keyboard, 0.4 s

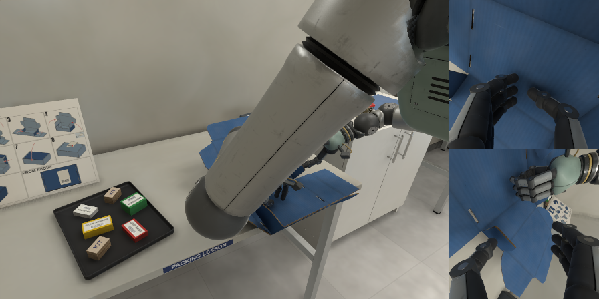R 269 463 809, -88 47 -10, -43 -86 -26, 93, tips 0 -56 145, 23 55 147, 0 55 147, -23 55 147. L 167 555 692, 23 93 30, -58 38 -72, 15, tips 0 15 141, 23 -18 146, 0 -18 146, -23 -18 146. Base. Camera 577, 1 48 88, 100 -2 0

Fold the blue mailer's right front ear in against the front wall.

R> d86 f8 s18 k3 e17 l5 L> z36
